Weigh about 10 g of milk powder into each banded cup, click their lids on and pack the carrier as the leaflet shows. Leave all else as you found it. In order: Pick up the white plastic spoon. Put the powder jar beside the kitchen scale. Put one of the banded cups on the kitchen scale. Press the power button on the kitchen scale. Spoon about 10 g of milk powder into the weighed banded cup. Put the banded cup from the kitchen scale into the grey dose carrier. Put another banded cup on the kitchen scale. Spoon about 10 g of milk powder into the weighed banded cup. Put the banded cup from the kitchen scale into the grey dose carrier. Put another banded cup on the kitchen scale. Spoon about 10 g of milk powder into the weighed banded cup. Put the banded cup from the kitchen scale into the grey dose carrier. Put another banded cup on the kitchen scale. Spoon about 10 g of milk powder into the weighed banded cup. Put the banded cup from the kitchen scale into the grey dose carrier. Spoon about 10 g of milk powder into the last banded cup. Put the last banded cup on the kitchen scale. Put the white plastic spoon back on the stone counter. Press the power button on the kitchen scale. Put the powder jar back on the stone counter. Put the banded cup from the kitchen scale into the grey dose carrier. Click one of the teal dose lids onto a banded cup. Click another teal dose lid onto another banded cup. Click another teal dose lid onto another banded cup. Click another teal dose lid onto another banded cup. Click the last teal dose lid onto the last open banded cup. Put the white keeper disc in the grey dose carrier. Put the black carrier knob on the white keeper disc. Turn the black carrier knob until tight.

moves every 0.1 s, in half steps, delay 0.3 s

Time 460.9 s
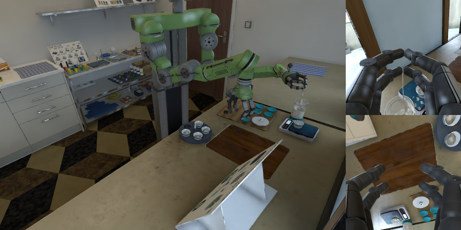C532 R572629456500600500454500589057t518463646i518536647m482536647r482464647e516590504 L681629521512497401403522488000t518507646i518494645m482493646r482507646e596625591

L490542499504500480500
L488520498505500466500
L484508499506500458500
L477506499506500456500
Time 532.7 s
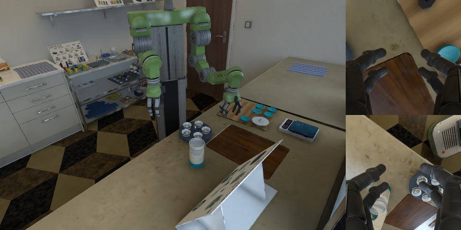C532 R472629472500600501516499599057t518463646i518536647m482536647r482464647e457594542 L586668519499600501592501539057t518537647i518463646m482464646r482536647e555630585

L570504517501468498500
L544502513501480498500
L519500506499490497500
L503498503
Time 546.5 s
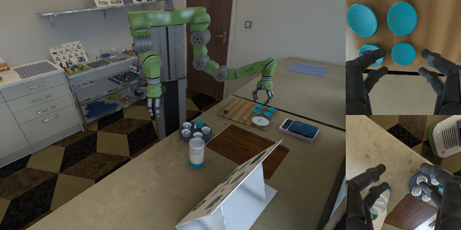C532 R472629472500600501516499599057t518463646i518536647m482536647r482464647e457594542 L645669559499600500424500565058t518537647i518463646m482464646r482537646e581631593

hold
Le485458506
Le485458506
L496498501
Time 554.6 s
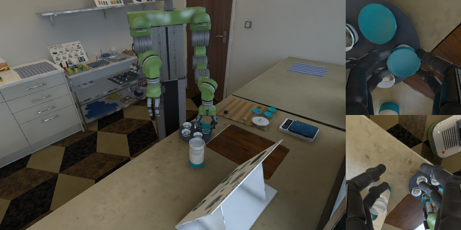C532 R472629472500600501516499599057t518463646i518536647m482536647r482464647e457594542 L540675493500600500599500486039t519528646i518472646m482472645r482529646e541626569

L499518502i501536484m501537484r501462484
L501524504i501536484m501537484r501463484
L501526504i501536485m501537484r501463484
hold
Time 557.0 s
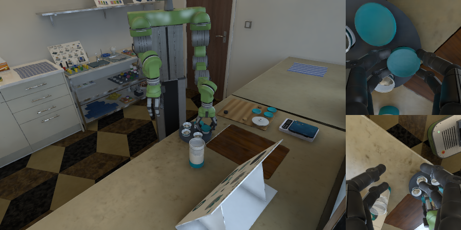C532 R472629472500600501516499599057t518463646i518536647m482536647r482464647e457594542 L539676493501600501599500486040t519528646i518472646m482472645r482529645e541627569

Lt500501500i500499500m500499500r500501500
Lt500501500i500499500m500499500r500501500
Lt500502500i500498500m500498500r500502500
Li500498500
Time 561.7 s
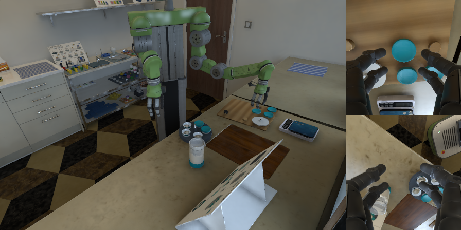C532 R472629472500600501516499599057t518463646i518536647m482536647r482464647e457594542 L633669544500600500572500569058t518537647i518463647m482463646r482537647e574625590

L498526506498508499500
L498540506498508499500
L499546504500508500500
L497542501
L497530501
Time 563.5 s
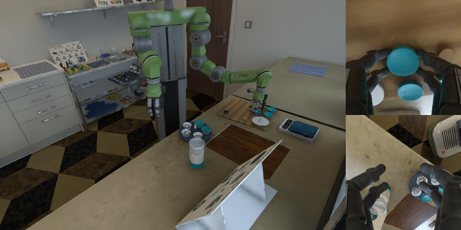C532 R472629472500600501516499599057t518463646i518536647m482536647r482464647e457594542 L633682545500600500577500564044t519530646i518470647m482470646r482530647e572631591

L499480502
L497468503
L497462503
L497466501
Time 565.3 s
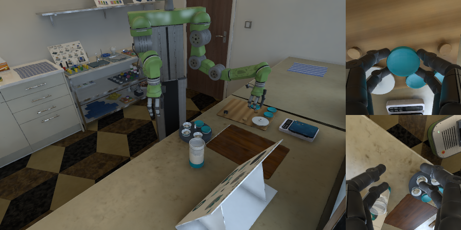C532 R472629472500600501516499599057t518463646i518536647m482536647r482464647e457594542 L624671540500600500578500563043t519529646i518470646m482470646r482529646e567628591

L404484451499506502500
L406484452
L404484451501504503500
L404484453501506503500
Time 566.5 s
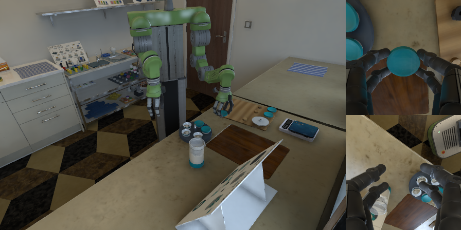C532 R472629472500600501516499599057t518463646i518536647m482536647r482464647e457594542 L562661508501600501584499554043t519529646i518470646m482470646r482529646e548625579

L405494456
L403496455497504501500
L403498455497506501500
L406500458497506501500
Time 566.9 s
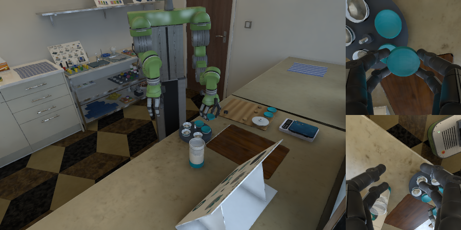C532 R472629472500600501516499599057t518463646i518536647m482536647r482464647e457594542 L540660498501600501586499551043t519529646i518470646m482470646r482529646e540623569

L413500463497504501500
L434498472
L460498482499502502500
L484498492
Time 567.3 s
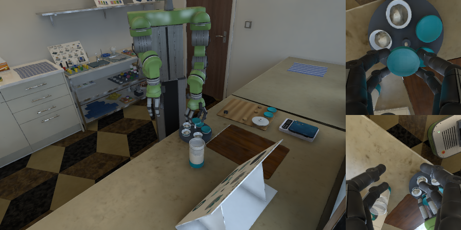C532 R472629472500600501516499599057t518463646i518536647m482536647r482464647e457594542 L519660488501600501588499548043t519529646i518470646m482470646r482529646e531622559

Le503460509
hold
L503498503497500501500
L501498503
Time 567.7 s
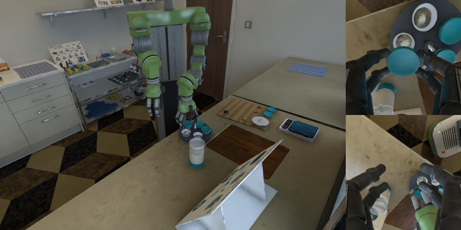C532 R472629472500600501516499599057t518463646i518536647m482536647r482464647e457594542 L511660484501600501588499547043t519529646i518470646m482470646r482529646e528621556

Le502458507
hold
hold
L503498503
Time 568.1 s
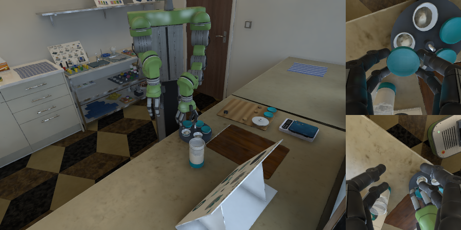C532 R472629472500600501516499599057t518463646i518536647m482536647r482464647e457594542 L511660485500600500588500547043t519529646i518470646m482470646r482529646e528621556

L505498504
L505498504
hold
hold
L499512508i501515497m501515496r501484496
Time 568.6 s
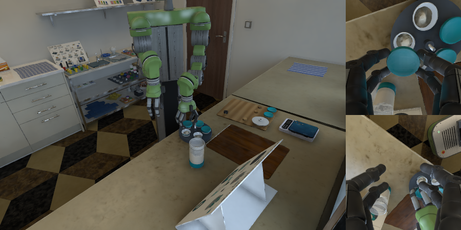C532 R472629472500600501516499599057t518463646i518536647m482536647r482464647e457594542 L512660485500600500588500547043t519529646i518470646m482470646r482529646e529621556

L498528512t499482495i501526492m501526491r501474491
L494548517t499473490i501538485m501538484r501462484
L491558520i501539483m501538483r501461483
L492550516i501538483m501538483r501461483
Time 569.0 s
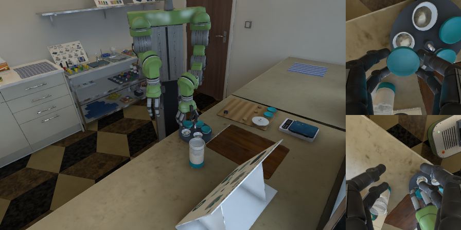C532 R472629472500600501516499599057t518463646i518536647m482536647r482464647e457594542 L512662485500600500588500547043t519529646i518470646m482470646r482529646e529624558

L497532509i501538483m501537483r501462483
L500522506t499473490i501538484m501537484r501461483
L501520504
L501520503
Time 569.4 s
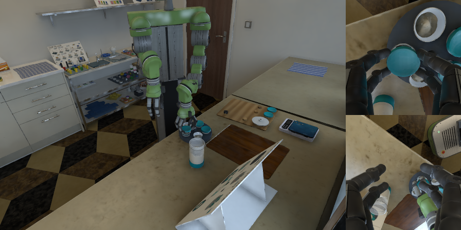C532 R472629472500600501516499599057t518463646i518536647m482536647r482464647e457594542 L510673488500600500588500547041t519528646i518471646m482472645r482529646e529630561

L501518503
L503520505
L503526503
L503526503
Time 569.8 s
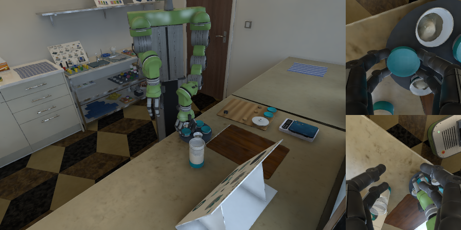C532 R472629472500600501516499599057t518463646i518536647m482536647r482464647e457594542 L510677488500600500588500547041t519528646i518471646m482472645r482529646e529632562

hold
L503514505
L503502505
L503486505
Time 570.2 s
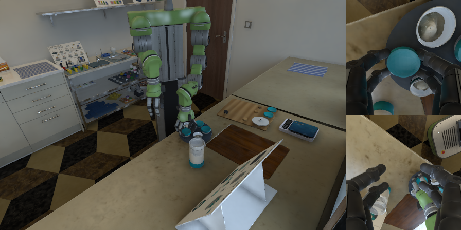C532 R472629472500600501516499599057t518463646i518536647m482536647r482464647e457594542 L510677488500600499588501547041t519528646i518471646m482472645r482529646e529632561

L501470504
L501462504
L500470506
L501484504
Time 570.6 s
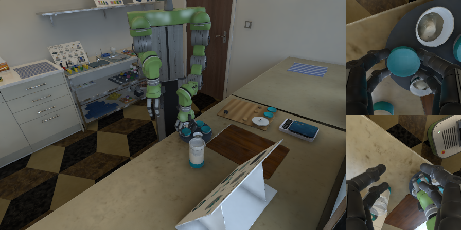C532 R472629471500600501516499599057t518463646i518536647m482536647r482464647e457594542 L510676488500600500588500547041t519528646i518471646m482472645r482529646e529631561

hold
L502498501
L502498501
hold
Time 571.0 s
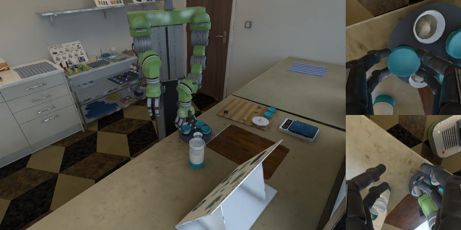C532 R472629472500600501516499599057t518463646i518536647m482536647r482464647e457594542 L510671489500600500588500547041t519528646i518471646m482472645r482529646e528629561

hold
L501512503
L502526501500502500500
L502530501
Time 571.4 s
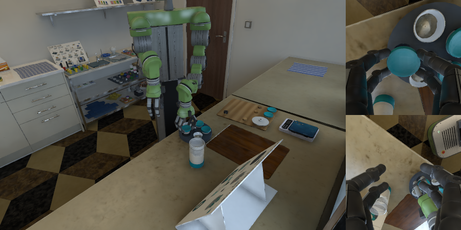C532 R472629471500600501516499599057t518463646i518536647m482536647r482464647e457594542 L510671488500600500588500547041t519528646i518471646m482472645r482529646e528629561

L502524501t499479493i500530489m500529490r500470489
Lt500493498i500511498m500510498r500489498
L501502503t500501500i500499500m500500501r500501500
L501500504t500501500m500499500r500501500
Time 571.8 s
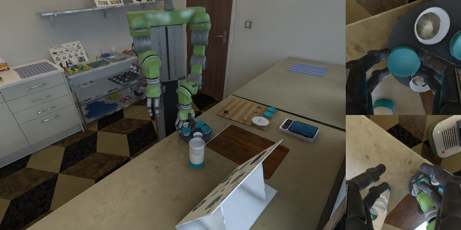C532 R472629472500600501516499599057t518463646i518536647m482536647r482464647e457594542 L510676488500600501589500546041t519528646i518471646m482472645r482529646e529631561

Lt500501500i500499500m500499500r500501500
Lt500502500i500499500m500499500r500501500
Lt500503500i500498500m500498500r500502500
hold
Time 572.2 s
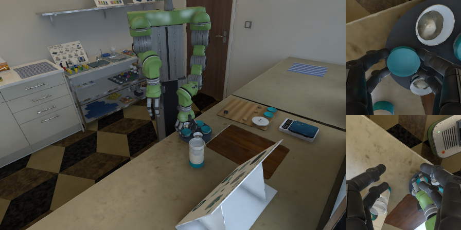C532 R472629472500600501516499599057t518463646i518536647m482536647r482464647e457594542 L510677488500600500589500546046t520531646i518469646m482470646r482531646e529631561

Lm500498499
Lm500500499
Lt499500500i500499500m500499500r500501500
Lt499501500m500499501
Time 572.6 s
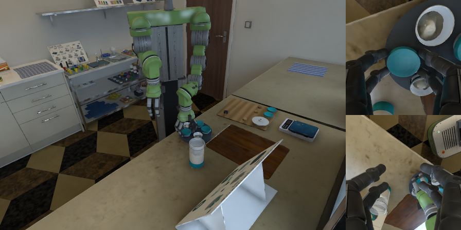C532 R472629472500600501516499599057t518463646i518536647m482536647r482464647e457594542 L510677488500600500589500546050t520533646i518467646m482468646r482533646e529632561

Lm500498501r500501500
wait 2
L501482503
L503460503500498500500t500503500i500497500m500497500r500503500
L511434504500494500500
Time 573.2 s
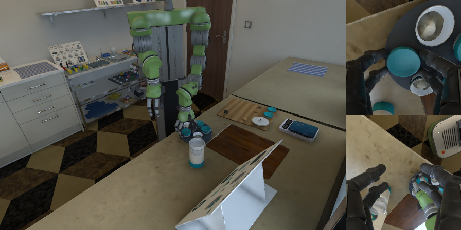C532 R472629472500600501516499599057t518463646i518536647m482536647r482464647e457594542 L510677488500600500589500546052t519534646i518466646m482466646r482534646e529631561

L527418509500488500500
L556434521500478500500
L587462531503472499500
L601486538503470499500
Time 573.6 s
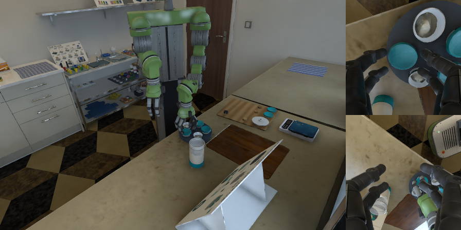C532 R472629472500600501516499599057t518463646i518536647m482536647r482464647e457594542 L512667488500600500587500549057t519537646i518464646m482464646r482536646e530626560

L604496541502470501500
L606502544502470501500
L604504543501470498500
L604504541501470498500
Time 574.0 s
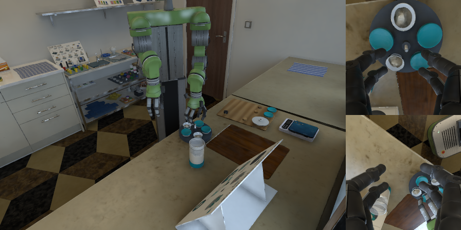C532 R472629472500600501516499599057t518463646i518536647m482536647r482464647e457594542 L530659494500600499575501566058t519537646i518464646m482463646r482537646e539625568

L606502542503470499500
L606502544503470499500
L604502543501470498500
L604502541501472498500
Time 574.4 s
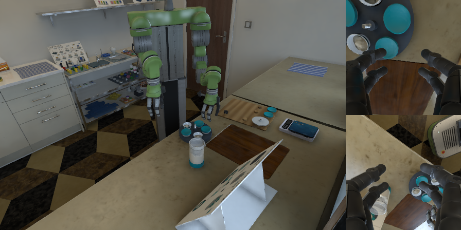C532 R472629472500600501516499599057t518463646i518536647m482536647r482464647e457594542 L552660503499600499559501581058t519537646i518464646m482463646r482537646e547626576

L604502541503472499500
L602502542503470499500
L600500542501470498500
L602500540501470498500
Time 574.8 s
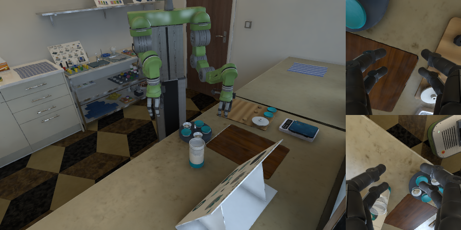C532 R472629472500600501516499599057t518463646i518536647m482536647r482464647e457594542 L575660511499600499540501592058t519537646i518464646m482463646r482537646e554626580

L602500540501470498500
L602502542501472498500
L600502542501472498500
L600504542499470497500
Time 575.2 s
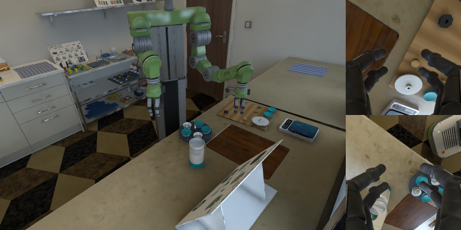C532 R472629472500600501516499599057t518463646i518536647m482536647r482464647e457594542 L598661520499600500518500598058t519537646i518464646m482463646r482537646e562626582

L599506544499470497500
L598508547501472498500
L598508547501472498500
L596512549499470497500
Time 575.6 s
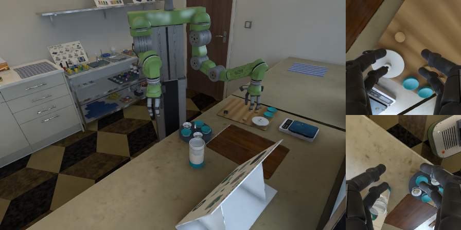C532 R472629472500600501516499599057t518463646i518536647m482536647r482464647e457594542 L620662528499600500496500600058t519537646i518464646m482463646r482537646e573627582

L596514549499470497500
L591516549501472498500
L585516547501474498500
L564512536499480497500
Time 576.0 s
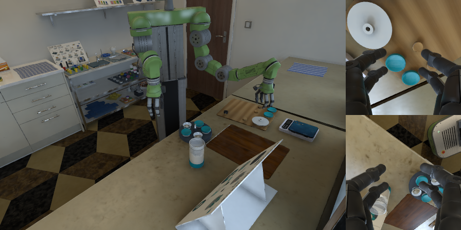C532 R472629472500600501516499599057t518463646i518536647m482536647r482464647e457594542 L642665538499600500474500597058t519537646i518464646m482463646r482537646e586627583

L539506522499486496500
L516500509
hold
L497496501
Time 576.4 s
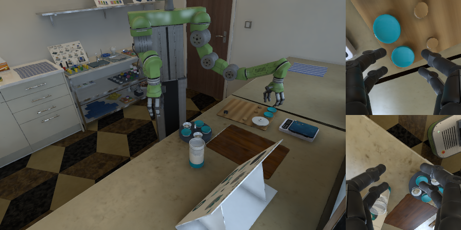C532 R472629472500600501516499599057t518463646i518536647m482536647r482464647e457594542 L659668547499600500458500591058t519537646i518464646m482463646r482537646e595626584

hold
hold
hold
L496498501
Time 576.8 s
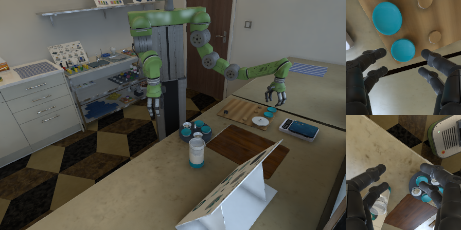C532 R472629472500600501516499599057t518463646i518536647m482536647r482464647e457594542 L660668547500600500457500590058t519537646i518464646m482463646r482537646e595626584

L494498500
L494496500
hold
hold
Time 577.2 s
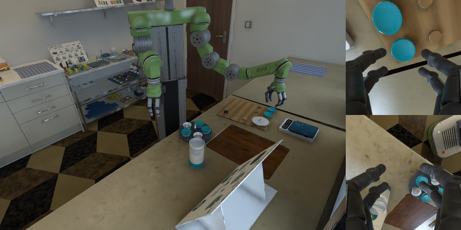C532 R472629472500600501516499599057t518463646i518536647m482536647r482464647e457594542 L660668547500600500457500590058t519537646i518464646m482463646r482537646e595626584

hold
L497514503
L497530503
L497542503499500502500
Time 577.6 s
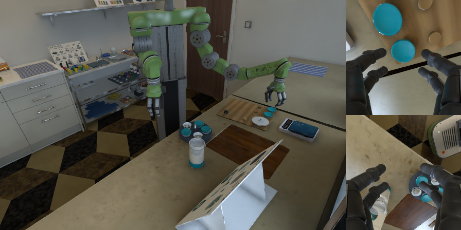C532 R472629472500600501516499599057t518463646i518536647m482536647r482464647e457594542 L660668547500600500457500590058t519537646i518464646m482463646r482537646e594626584

L497546501
L497542501
L497532501
L497516501
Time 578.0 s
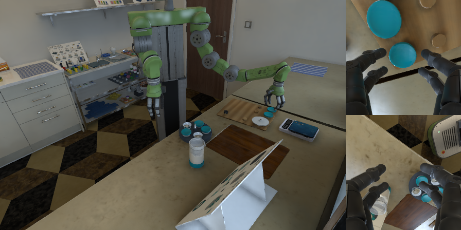C532 R472629472500600501516499599057t518463646i518536647m482536647r482464647e457594542 L660677547499600500457499590058t519537646i518464646m482463646r482537646e594629585

hold
hold
Lt500498500i500503500m500503500r500497500
Lt500492500i500508500m500508500r500492500
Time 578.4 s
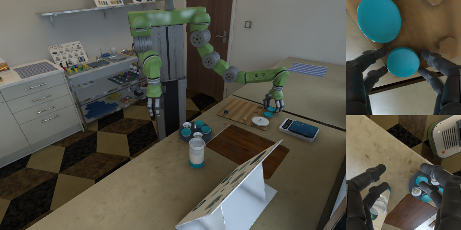C532 R472629472500600501516499599057t518463646i518536647m482536647r482464647e457594542 L660682547499600500457500590058t519537646i518464646m482463646r482537646e593630585

Lt500489500i500512500m500512500r500488500
Lt500489500i500511500m500511500r500489500
Lt500499500i500503500m500503500r500497500
Lt500495498i500509497m500509497r500491497
Lt500491497i500516495m500516495r500484495
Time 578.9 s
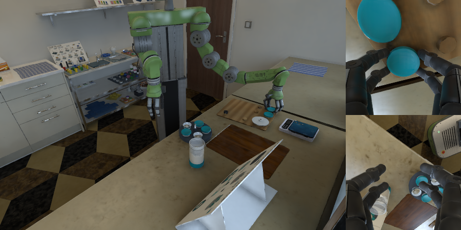C532 R472629472500600501516499599057t518463646i518536647m482536647r482464647e457594542 L660682547500600500457500590045t519530647i518470647m482469647r482530647e593631585

Lt500490497
L497496501
L497488501m500514497
L497480501
L497468501
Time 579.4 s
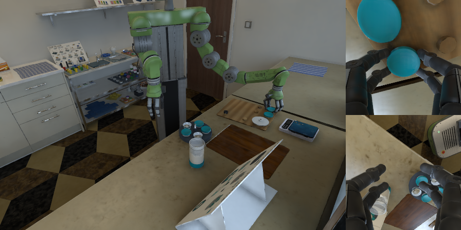C532 R472629472500600501516499599057t518463646i518536647m482536647r482464647e457594542 L660682547499600500457500590042t519529646i518471646m482471646r482530646e593631585

L497460503
L497464501
L497476501
L497486501
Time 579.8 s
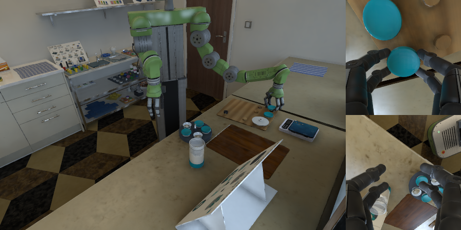C532 R472629472500600501516499599057t518463646i518536647m482536647r482464647e457594542 L660676547500600500457500590042t519529646i518471646m482471646r482529646e594629585

hold
hold
hold
L485496495
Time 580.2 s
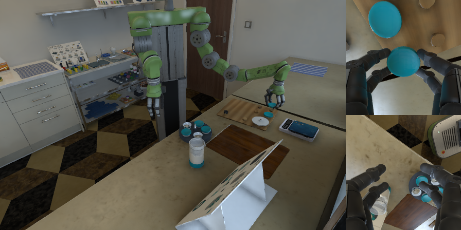C532 R472629472500600501516499599057t518463646i518536647m482536647r482464647e457594542 L660673547499600500457500590042t519529646i518471646m482471646r482529646e594628585

L467494485
L440490472500504500500
L418488460500506500500
L408486454500506500500
L404486451500506500500
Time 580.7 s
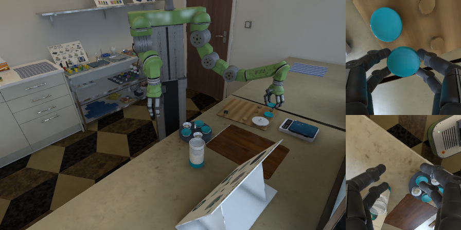C532 R472629472500600501516499599057t518463646i518536647m482536647r482464647e457594542 L655672545500600500457500590042t519529646i518471646m482471646r482529646e590630584

L403488449
L405488449501506503500
L404488451501506503500
L404488451499506502500
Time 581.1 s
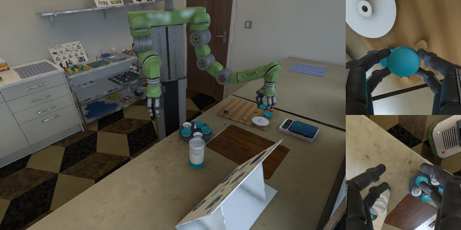C532 R472629472500600501516499599057t518463646i518536647m482536647r482464647e457594542 L636670535501600500461501592042t519529646i518471646m482471646r482529646e578633582

L404488451499506502500
L404488451499506502500
L403488451500506500500
L404488451500506500500
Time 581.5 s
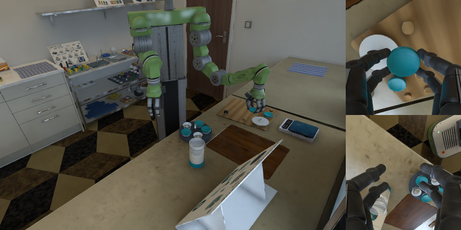C532 R472629472500600501516499599057t518463646i518536647m482536647r482464647e457594542 L615667524500600500465500594042t519529646i518471646m482471646r482529646e569633580

L406488452499506502500
L406488452499506502500
L406488452499506502500
L406488452499506502500
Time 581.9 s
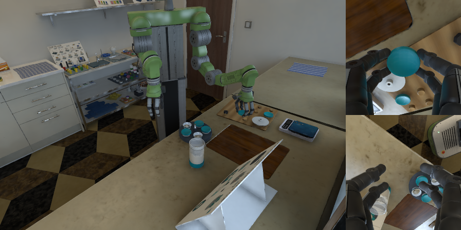C532 R472629472500600501516499599057t518463646i518536647m482536647r482464647e457594542 L594665513501600500469500595042t519529646i518471646m482471646r482529646e560630576

L406490452499506502500
L404492453499506502500
L404490453498506499500
L406490454498506499500
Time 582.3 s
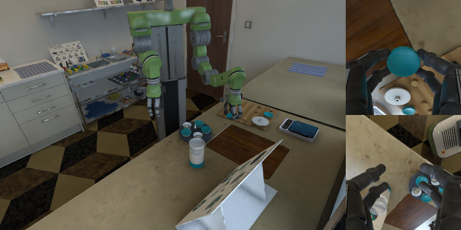C532 R472629472500600501516499599057t518463646i518536647m482536647r482464647e457594542 L574663502500600500474500596042t519529646i518471646m482471646r482529646e553628570

L406490454497506501500
L408490454
L410490455499504502500
L415492459499506502500
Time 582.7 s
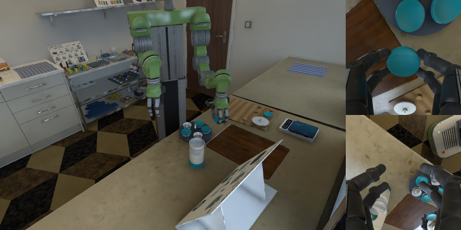C532 R472629472500600501516499599057t518463646i518536647m482536647r482464647e457594542 L553661491501600501478500597042t519529646i518471646m482471646r482529646e545626562

L436494470497506501500
L460494480
L484494492
hold
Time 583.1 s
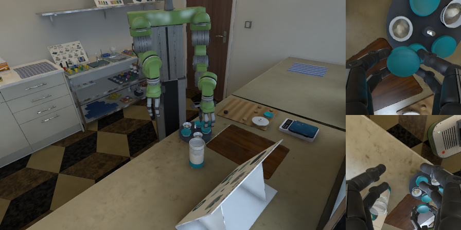C532 R472629472500600501516499599057t518463646i518536647m482536647r482464647e457594542 L534660481500600501481499598042t519529646i518471646m482471646r482529646e538624553

hold
hold
hold
hold
